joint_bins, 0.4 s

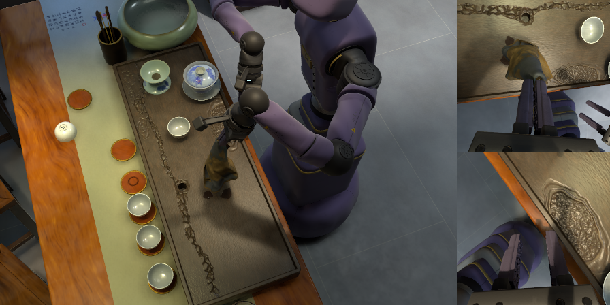R joints 90 35 -84 135 66 -70 43, 302 30 100, 23 48 -85, 87 -49 -4, 26. L joints 104 55 -67 103 90 -96 39, 425 178 222, 34 -17 -93, -19 -98 10, 2. Torso joints 240. Camera 629 777 1287, -17 -46 -87, -94 34 0

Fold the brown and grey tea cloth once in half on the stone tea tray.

128 128 128 128 128 128 128 99 128 128 128 128 128 128 128 2 128
